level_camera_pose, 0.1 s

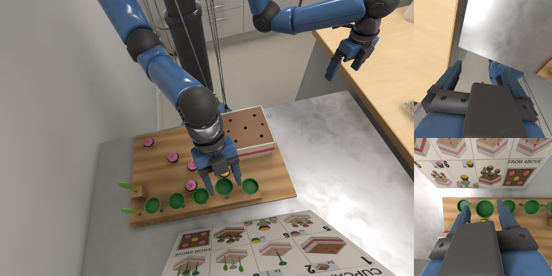R -29 495 154, 14 91 -40, -95 0 -32, 62. L 397 550 552, 0 100 0, -94 0 -35, 94. Base. Camera 697, -13 86 50, 99 15 0
R493624288514591460405500468062 L599638388500600500406500465094 B500500500

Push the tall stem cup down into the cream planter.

R492627289 L599637388
